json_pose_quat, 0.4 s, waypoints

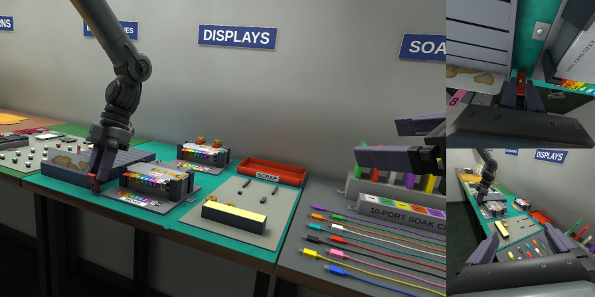R 173 -89 250, 69 68 -26, 72 -58 38, 94. L 275 490 47, -40 5 -92, -9 -100 -1, 20. Base. Camera -270 28 316, 93 26 -25, 29 -95 10
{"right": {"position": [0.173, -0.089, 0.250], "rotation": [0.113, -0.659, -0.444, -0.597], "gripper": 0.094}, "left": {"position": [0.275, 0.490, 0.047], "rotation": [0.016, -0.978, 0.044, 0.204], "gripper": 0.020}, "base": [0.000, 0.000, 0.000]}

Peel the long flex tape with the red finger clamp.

{"left": {"position": [0.268, 0.491, 0.046], "gripper": 0.000}}
